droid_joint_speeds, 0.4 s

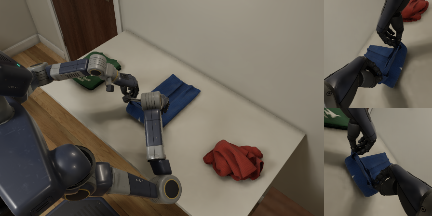R joints 32 57 -64 97 47 -80 15, 530 -71 916, 0 0 -100, 84 54 0, 0, tips 17 44 124, 21 58 125, 5 56 125, -12 52 122, -28 54 109. L joints 36 63 -73 101 49 -77 26, 519 73 915, 0 0 -100, -87 49 0, 0, tips 16 -44 124, 20 -58 125, 4 -53 125, -13 -51 122, -27 -53 109. Torso joints 532. Base. Camera -24 -636 1897, 47 44 -77, 69 -72 0

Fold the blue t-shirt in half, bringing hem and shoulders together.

[-0.17, 0.13, 0.10, -0.40, 0.08, 0.14, -0.16, 1.00, 0.000, 0.000, 0.000, 0.000, 0.000, 0.000, 0.000, 0.000, 0.000, 0.000, 0.000, 0.000, 0.000, 0.000, 0.000, -0.14, 0.11, 0.06, -0.38, 0.11, 0.15, -0.17, 1.00, 0.000, 0.000, 0.000, 0.000, 0.000, 0.000, 0.000, 0.000, 0.000, 0.000, 0.000, 0.000, 0.000, 0.000, 0.000, 0.003, 0.000, 0.000, 0.000]
